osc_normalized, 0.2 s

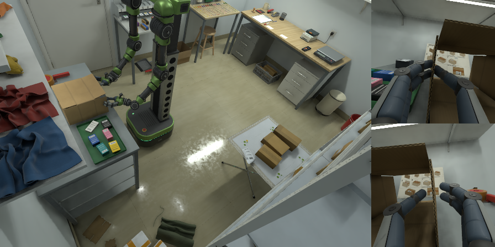R 524 -79 119, 95 4 31, 3 -100 2, 26, tips 0 -22 145, 12 21 147, -12 21 147. L 520 186 119, 95 4 31, 3 -100 5, 0, tips 0 7 144, 12 -7 146, -12 -7 147. Base. Camera 809 1331 1333, -46 -43 -77, -81 57 16

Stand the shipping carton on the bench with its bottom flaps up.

[0.000, 0.000, 0.000, 0.000, 0.000, 0.000, 0.62, 0.000, 0.013, 0.000, 0.000, -0.017, -0.001, 0.000, -0.016, 0.000, 0.000, 0.000, 0.000, 0.000, 0.000, 0.000, 1.00, 0.000, 0.000, 0.000, 0.000, 0.000, 0.000, 0.000, 0.000, 0.000, 0.000, 0.000, 0.000]
